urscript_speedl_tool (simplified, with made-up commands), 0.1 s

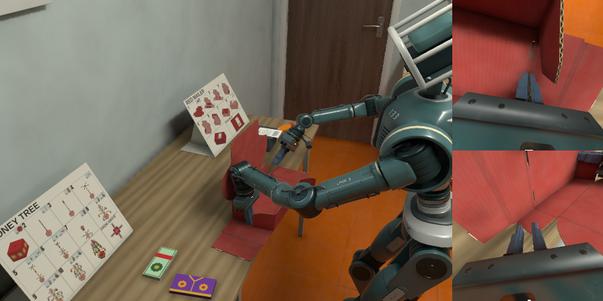R 184 907 1489, -58 73 -35, -37 -62 -69, 18. L 56 967 1177, 13 99 -8, -49 0 -87, 3. Base. Camera 1763, -2 49 87, 100 3 0

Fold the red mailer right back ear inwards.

right: speedl(in_tool([-0.184, -0.054, 0.118, -0.08, -0.03, 0.00]), a=5)
right: rq_move(254)
left: speedl(in_tool([0.000, 0.000, 0.000, 0.00, 0.00, 0.00]), a=5)
left: rq_move(255)
set_base([0.000, 0.000, 0.00])
